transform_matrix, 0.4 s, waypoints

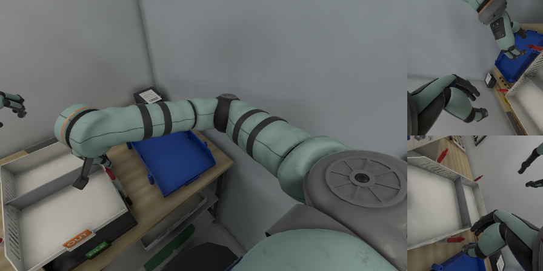R 445 15 264, 8 -22 -97, 83 56 -6, 30, tips 13 18 105, 17 61 106, 3 61 106. L 550 132 397, 55 5 -84, -27 95 -12, 28, tips 12 -19 105, 18 -60 106, 3 -60 105. Base. Head -34 46. Camera 76 -44 668, 55 -39 -74, -56 -83 2
right matrix: -0.559 0.826 0.077 0.445 0.798 0.561 -0.220 0.015 -0.225 -0.061 -0.972 0.264; gripper: 0.030; thumb: 0.013 0.018 0.105; index: 0.017 0.061 0.106; middle: 0.003 0.061 0.106
left matrix: -0.792 -0.274 0.546 0.550 -0.297 0.954 0.047 0.132 -0.534 -0.125 -0.836 0.397; gripper: 0.028; thumb: 0.012 -0.019 0.105; index: 0.018 -0.060 0.106; middle: 0.003 -0.060 0.105
base: 0.000 0.000 0.000
head: -0.600 0.800

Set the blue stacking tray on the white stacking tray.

right matrix: -0.723 0.677 0.138 0.489 0.611 0.720 -0.329 -0.100 -0.322 -0.153 -0.934 0.273; thumb: 0.013 0.019 0.105; index: 0.017 0.060 0.106; middle: 0.003 0.060 0.106
left matrix: -0.772 -0.291 0.564 0.539 -0.243 0.957 0.162 0.070 -0.587 -0.012 -0.809 0.355; thumb: 0.013 -0.020 0.105; index: 0.017 -0.060 0.105
head: -0.599 0.799
